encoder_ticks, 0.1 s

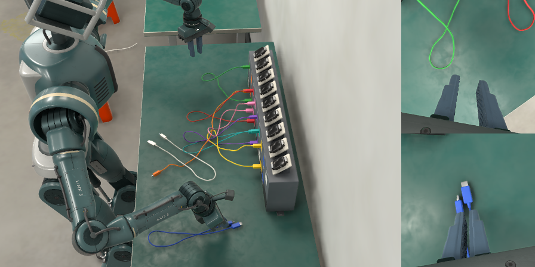R joints 19 58 -37 106 49 -59 16, 475 -305 43, 44 15 -88, 33 -95 0, 6. L joints 80 78 -85 109 88 -82 -23, 411 374 178, 5 -7 -100, -82 -58 0, 24. Torso joints 445. Base. Camera 408 -1256 1427, 0 69 -72, 100 -3 -2
2264,2703,1631,3252,2609,1375,2229,6,2958,2931,1080,3290,3050,1120,1782,24,445,0,0,2048

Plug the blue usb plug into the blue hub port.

2230,2718,1630,3255,2604,1411,2224,8,2958,2931,1080,3289,3050,1120,1782,24,445,0,0,2048
